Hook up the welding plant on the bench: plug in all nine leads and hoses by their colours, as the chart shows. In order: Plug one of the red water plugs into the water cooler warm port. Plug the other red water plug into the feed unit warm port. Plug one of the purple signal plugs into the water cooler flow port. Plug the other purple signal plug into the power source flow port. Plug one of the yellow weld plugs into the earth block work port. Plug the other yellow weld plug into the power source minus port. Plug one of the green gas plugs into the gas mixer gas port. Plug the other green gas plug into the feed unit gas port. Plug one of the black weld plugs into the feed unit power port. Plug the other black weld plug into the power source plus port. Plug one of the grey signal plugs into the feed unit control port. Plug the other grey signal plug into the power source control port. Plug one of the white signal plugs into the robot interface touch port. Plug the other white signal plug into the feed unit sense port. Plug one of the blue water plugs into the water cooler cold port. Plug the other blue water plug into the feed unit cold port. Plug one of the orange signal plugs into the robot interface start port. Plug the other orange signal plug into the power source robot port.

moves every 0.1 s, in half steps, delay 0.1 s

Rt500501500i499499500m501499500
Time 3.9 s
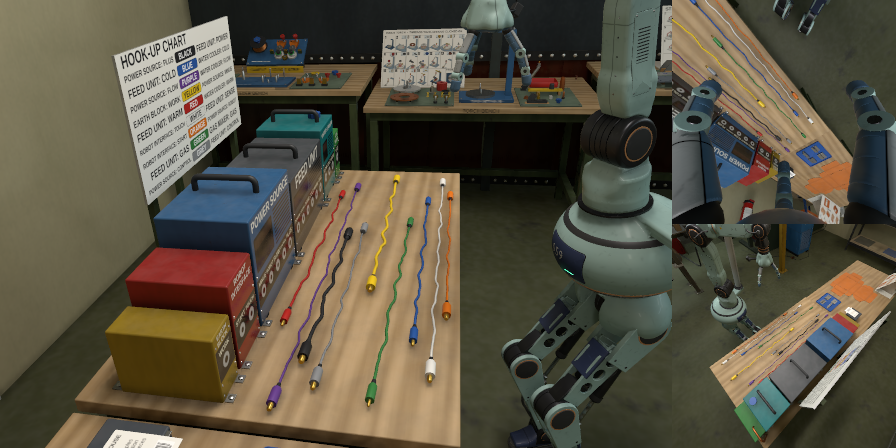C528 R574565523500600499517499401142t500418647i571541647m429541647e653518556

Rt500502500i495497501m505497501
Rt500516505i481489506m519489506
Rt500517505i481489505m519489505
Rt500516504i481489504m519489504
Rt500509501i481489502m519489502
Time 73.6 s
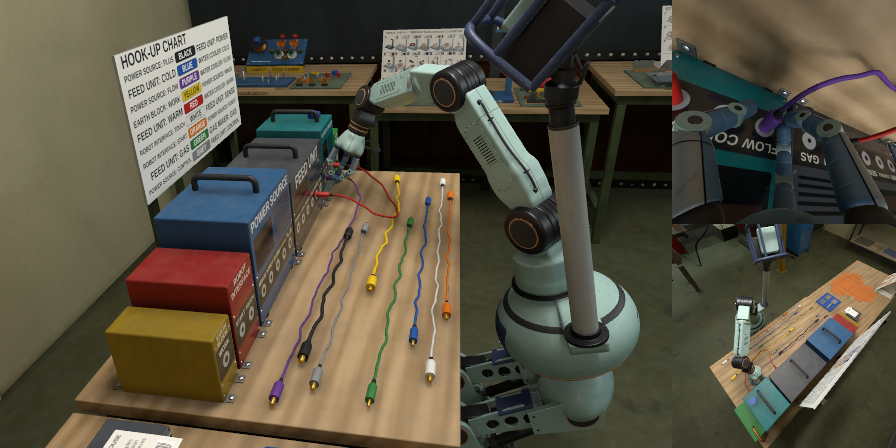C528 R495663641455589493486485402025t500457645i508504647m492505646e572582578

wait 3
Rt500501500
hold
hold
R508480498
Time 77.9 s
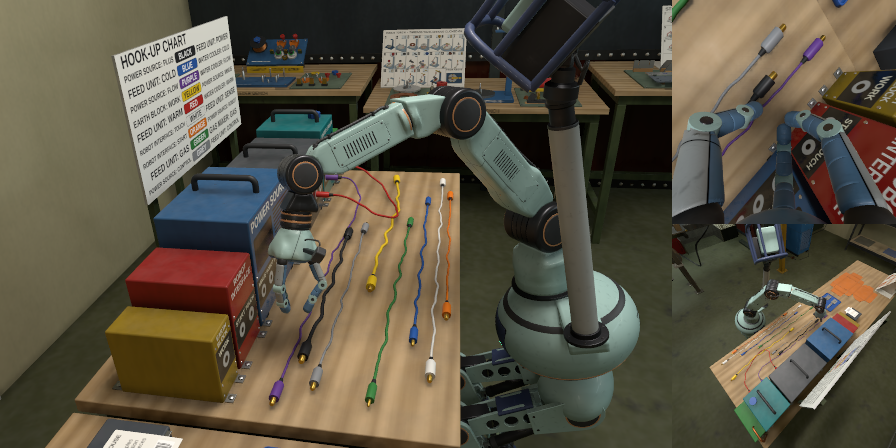C528 R474657463487592464401484497021t500464646i508505647m492505646e559584524

R483518401485520502500
R484526410485520502500
R486532425488516503500
R491538457492508502500
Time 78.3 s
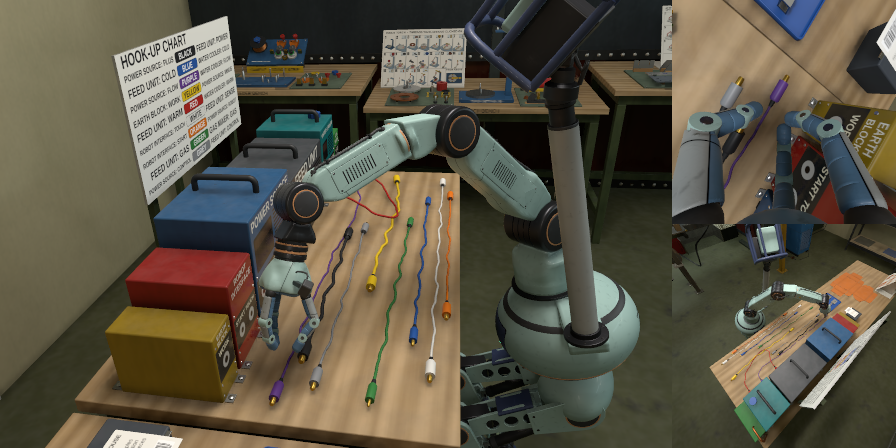C528 R471661441481588457402486514021t500464646i508505647m492505646e555590515

R496540486
R498526501498502501500
hold
hold
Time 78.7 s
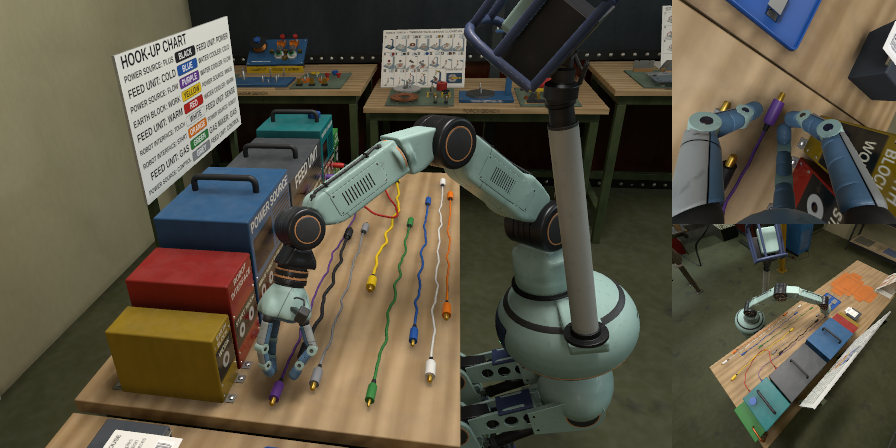C528 R470668435478587455403485518021t500464646i508505647m492505646e553593512

hold
hold
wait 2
R490512503499498498500
R481522507
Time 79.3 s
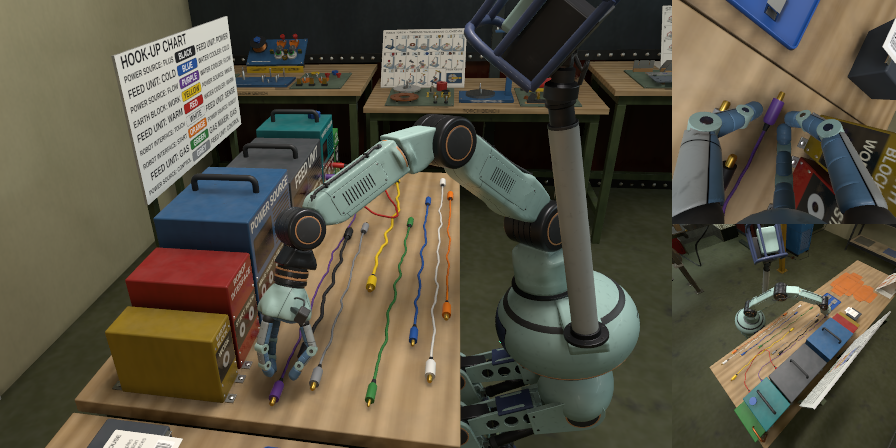C528 R469669436479587455403486518021t500464646i508505647m492505646e552594512

R484532505499500498500
R497538502
R501534502
R500524500500500500500
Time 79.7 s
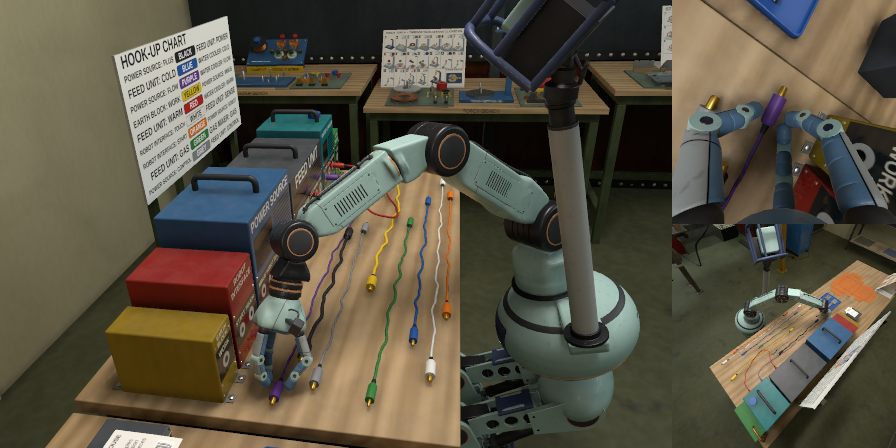C528 R467676436479586454403486518021t500464646i508505647m492505646e549597511

R500514500
hold
Rt500499501
Rt500499502
Rt500503501i495498500m504498500
R499506498t500504500
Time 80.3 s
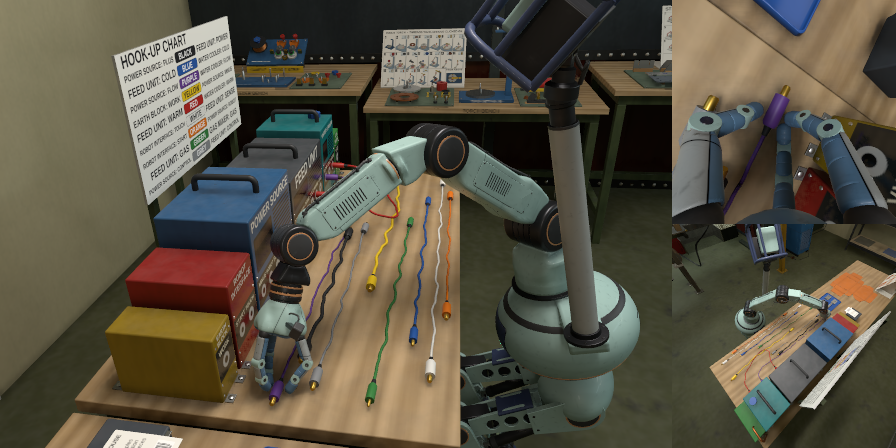C528 R467677436480586454403487518020t500465646i508505647m492505646e549598511

R499504498t500505500m504498500
Rt500505500i497498499m504498500
Rt500505500
Rt500505500
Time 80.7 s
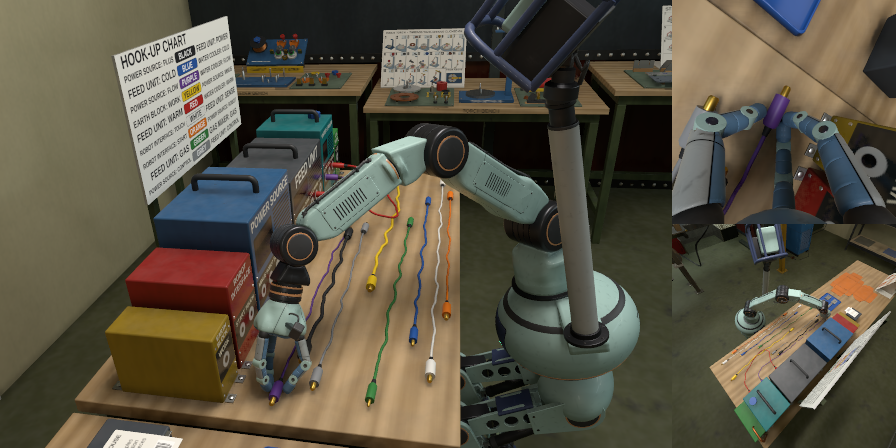C528 R467677436480587454403487518014t500470647i507503648m493503648e549598511

Rt500505499i491496495m509495495
Rt500516494i477488484m523488483
R500502500t500526487i467482470m533481469
R500484500t500529484i465481465m535480464
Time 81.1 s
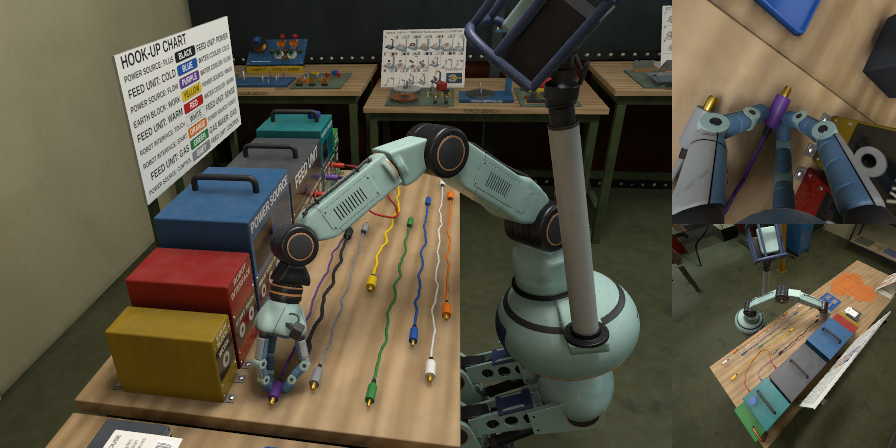C528 R467677436480587454403487518010t500472646i505501647m495502647e549598511

R500462500t500527487i466483469m534482469
R500440500t500520491i473486478m528485477
R499426503t500519492
R502424515500508500500
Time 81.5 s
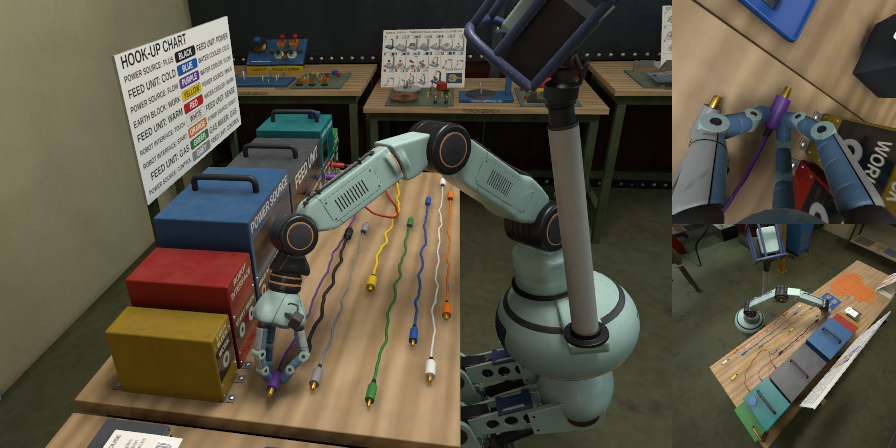C528 R467668436480587454403487518008t500474646i505501647m495502647e551595512

R507430528500516500500m528485477
R510450545500526500500
R513472557500532500500
R514482564500536500500
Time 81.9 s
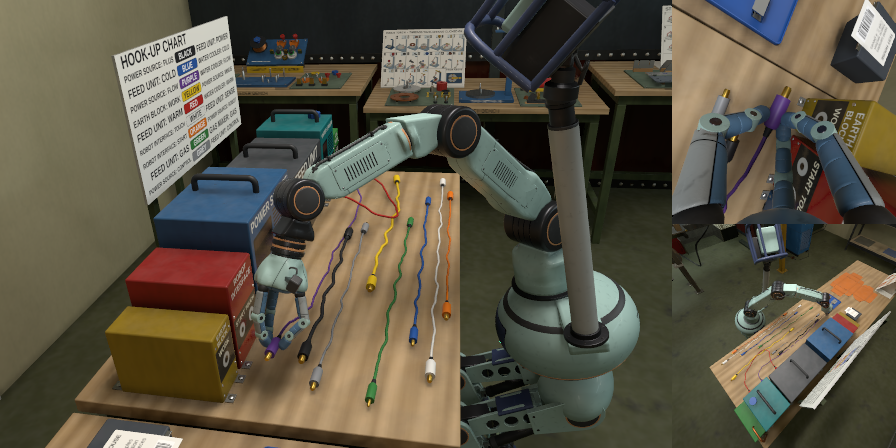C528 R469655444473586458406487533009t500473646i505501647m495502647e559585519

R515482565500536500500t500521491i471485476m529484476
R517484564503536501500t500524489i468483472m532482471
R516486563503536501500t500527487i466482468m534481467
R516486563500536500500t500528486i465481466m536480465
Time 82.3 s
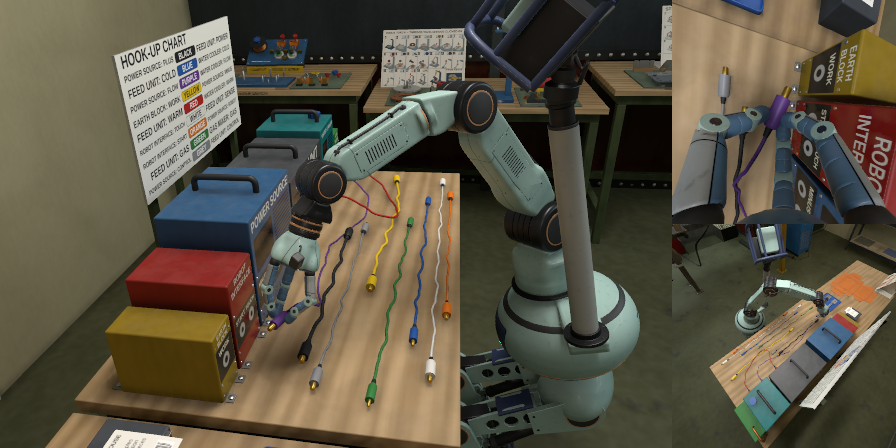C528 R472651459462586467419486557008t500474646i505501647m495502647e568577526

R516488563502536499500
R515492561502536499500
R515496561502536499500
R516500563502538499500
